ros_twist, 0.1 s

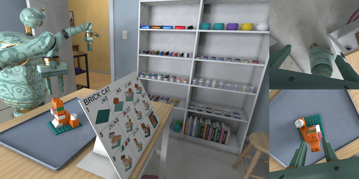R 367 -527 195, 0 -1 -100, -87 -49 0, 37. L 479 352 274, -1 0 -100, 23 -97 -1, 110. Base. Camera 568 -1284 462, 20 92 -34, 98 -20 2

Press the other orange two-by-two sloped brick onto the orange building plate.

right_twist: {linear: {x: 0.000, y: -0.093, z: 0.071}, angular: {x: 0.00, y: 0.00, z: 0.00}}
right_gripper: {position: 0.037}
left_twist: {linear: {x: 0.000, y: 0.000, z: 0.000}, angular: {x: 0.00, y: 0.00, z: 0.00}}
left_gripper: {position: 0.110}
cmd_vel: {linear: {x: 0.000, y: 0.000}, angular: {z: 0.00}}
